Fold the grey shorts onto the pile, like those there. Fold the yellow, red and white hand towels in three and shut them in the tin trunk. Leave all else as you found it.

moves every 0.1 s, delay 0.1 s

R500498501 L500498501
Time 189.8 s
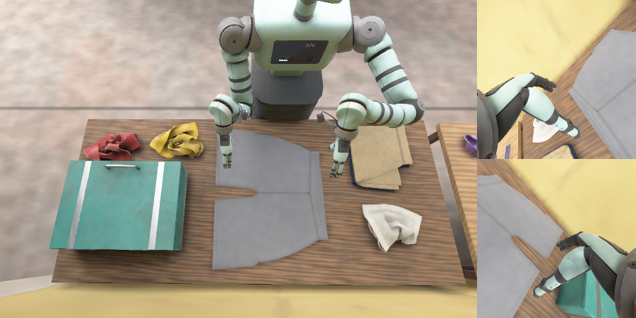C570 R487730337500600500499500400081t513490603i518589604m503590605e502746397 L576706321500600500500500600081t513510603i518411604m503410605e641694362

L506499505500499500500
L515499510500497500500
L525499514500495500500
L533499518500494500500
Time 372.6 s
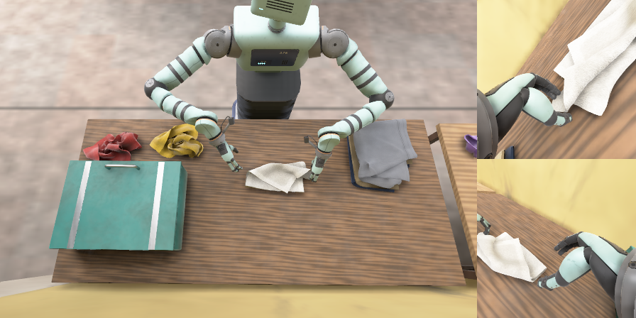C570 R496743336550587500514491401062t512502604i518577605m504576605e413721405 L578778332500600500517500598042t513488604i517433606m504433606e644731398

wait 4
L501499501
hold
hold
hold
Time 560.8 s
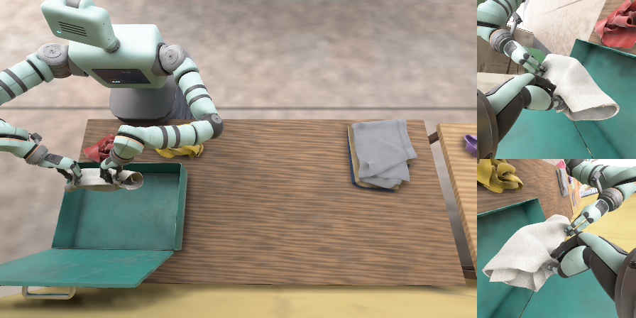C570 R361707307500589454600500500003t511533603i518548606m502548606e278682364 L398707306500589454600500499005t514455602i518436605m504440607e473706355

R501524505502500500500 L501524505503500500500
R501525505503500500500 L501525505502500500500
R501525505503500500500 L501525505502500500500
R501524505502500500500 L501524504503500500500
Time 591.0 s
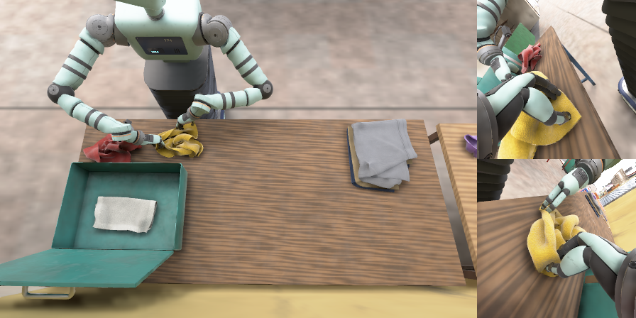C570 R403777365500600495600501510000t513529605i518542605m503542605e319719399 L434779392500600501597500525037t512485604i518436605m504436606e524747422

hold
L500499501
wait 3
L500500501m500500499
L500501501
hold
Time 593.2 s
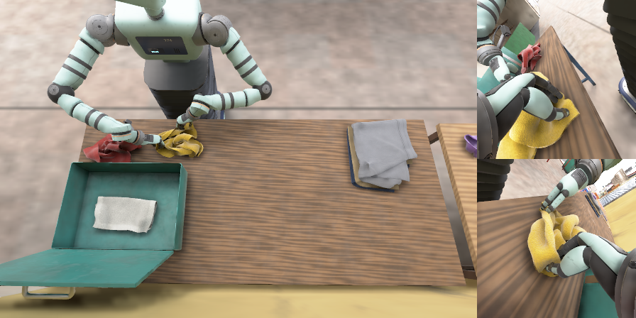C570 R403777365500600495600501510000t513529605i518542605m503542605e319719399 L433779392500600501597500525020t512477605i518445606m504445605e523748421

L498500501t500493499i500506500m500505500
Lt500493500i500506500m500505500
L498501500i500506500m500505500
L498501500t500495500i500507500m500505500
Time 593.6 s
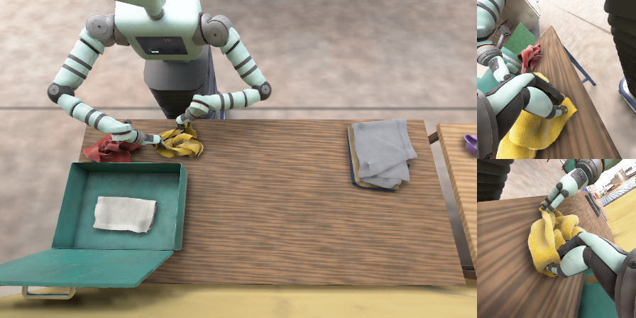C570 R403777365500600495600501510000t513529605i518542605m503542605e319719399 L432779392500600501597500525008t512472605i518452606m504450605e522748421

Lt501493499i500507499m500505500
R500499501 L498501500t501497499i500508498m500506500
Li500505499m500507500
Lm500507499
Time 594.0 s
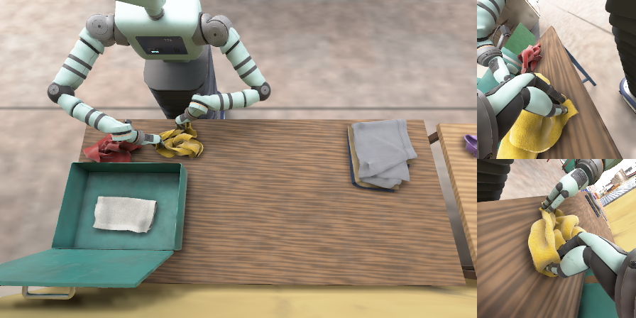C570 R403777365500600495600501510000t513529605i518542605m503542605e319719399 L431779391500600501597500525006t512473606i518456606m503454607e521748420

L500500501t501494499m500504499
Lt502480494i499511496m500506496
Lt504468487i498519491m501510494
Lt505460479i497525486m501513492
hold
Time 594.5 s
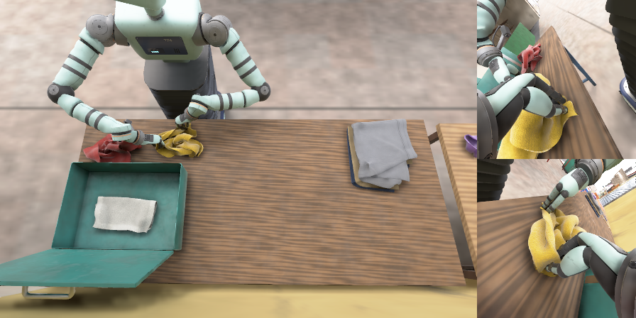C570 R403777365500600495600501510000t513529605i518542605m503542605e319719399 L431779392500600501597500525001t512471606i518457606m504459605e522748420

hold
hold
R500493501499500500500 L500497500
R500487502 L500492500
R499483502499500500500 L501487500499501500500
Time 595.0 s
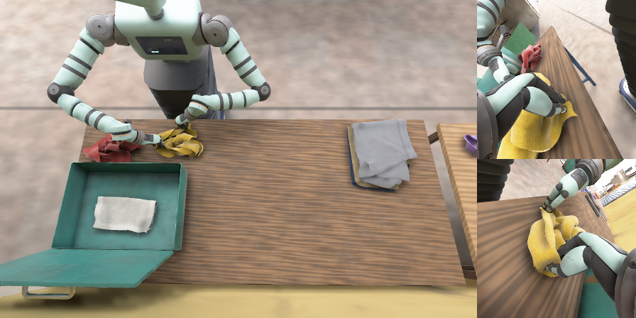C570 R403776365500600495600501510000t513529605i518542605m503542605e318718399 L431778391500600501597500525000t512470605i518458606m504459605e522747419

R498480503 L501484500
R498479504499500499500 L501482500
R498480504498500499500 L501481500499501500500
R498480505498501500500 L501481499498502500500i498518489
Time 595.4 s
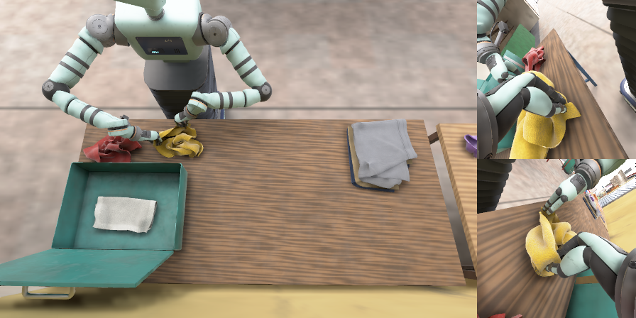C570 R402769366500600493600500510000t513529605i518542605m503542605e316714400 L432773391500600500597500524000t512468605i517463603m504459605e523744417

R497481506498501500500 L502482498497503500500i498515490
R496482506498501500500 L502481498497504500500
R496482507498501500500 L502480497497504500500
R496482509498501500500 L502481496497504500500
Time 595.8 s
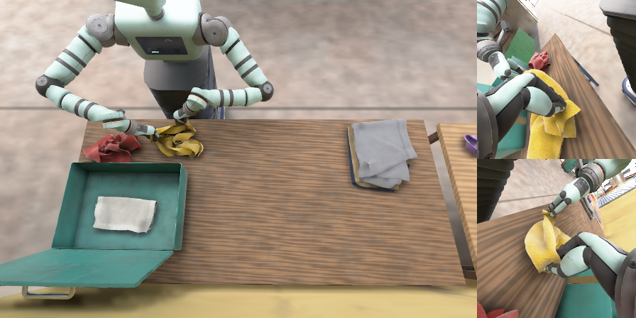C570 R401761368500599490600501508000t513529605i518542605m503542605e313709401 L433765390500600496598501520000t511467604i517466602m504458604e524738414

R495483509497501500500 L502481495496504499500
R495484510497501500500 L503480495496504499500e500490494
R495484510498502500500 L503479494497504500500
R494485510498502500500 L503480494497503500500
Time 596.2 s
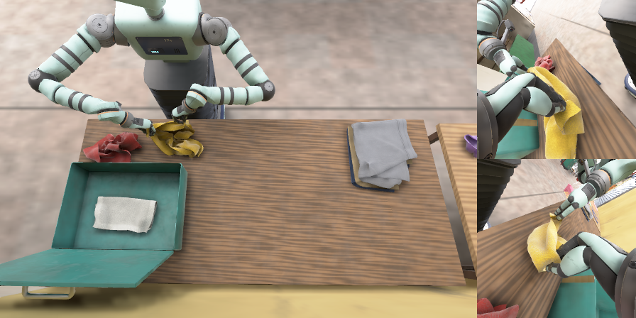C570 R399753372500599485600501506000t513529605i518542605m503542605e309703404 L434756387500600490599501513000t511467604i517466602m504458604e524731410

R494487510498501500500 L503482494497503500500
R496490509 L502486495498503500500
R497492507499500500500 L501489497498502500500
R499495504 L501493498
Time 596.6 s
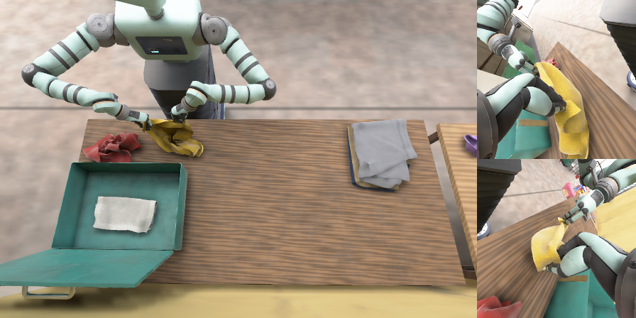C570 R396748376500599483600501505000t513529605i518542605m503542605e306700407 L435749384500599487600501508000t511467604i517466602m504458604e525727409

hold
L500499501
hold
hold
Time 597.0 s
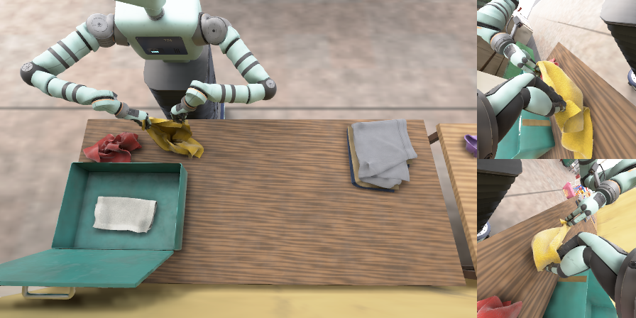C570 R396748376500598482600501505000t513529605i518542605m503542605e306700407 L435748383500599486600502508000t511467604i517466602m504458604e525727409

hold
hold
L500500501
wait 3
R499490502499501499500 L501490500499500500500
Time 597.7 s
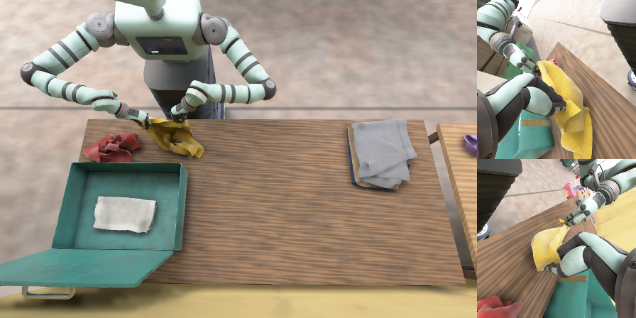C570 R396748376500598482600501505000t513529605i518542605m503542605e306700407 L435748383500599486600502508000t511467604i517466602m504458604e525727409

R499482504498501499500 L502481498497501499500
R499475505497501500500e499482503 L503474497496501499500
R500470505496501500500e498479504 L503470497496501500500
R500468505496502500500e499483504 L504468497495502500500
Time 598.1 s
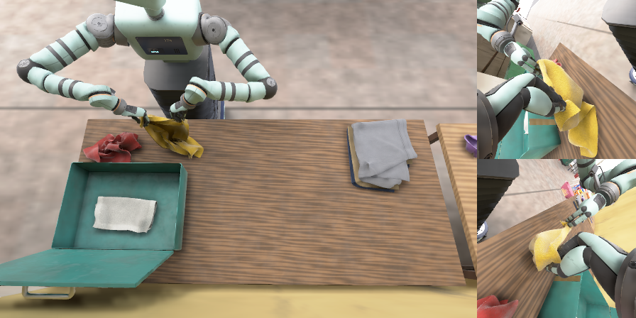C570 R396739377500598479600501503000t513529605i518542605m503542605e305693409 L436740382500598482600501507000t511467604i517466602m504458604e525720406

R500468505497502500500 L503467497495502499500
R499468505497501499500 L503467498495501499500
R499468506496501499500 L502467499495501500500e499483495
R499468506496501500500 L502468500495501500500
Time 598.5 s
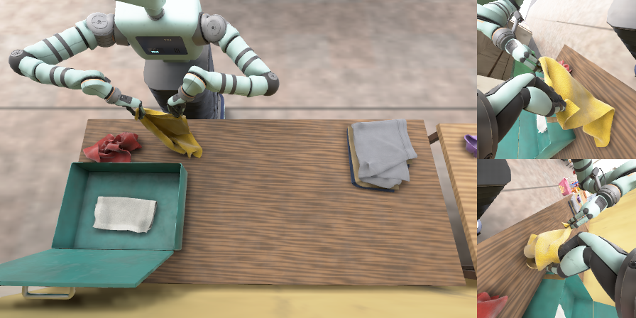C570 R396726379500596474600500501000t513529605i518542605m503542605e304685412 L437726380500597474600501504000t511467604i517466602m504458604e525710404

R500468505496501500500 L502468501495501499500
R500467505496501499500 L501467502495501499500
R499467506495500500500 L500467503495501500500
R499467506495500500500 L500467504495500500500
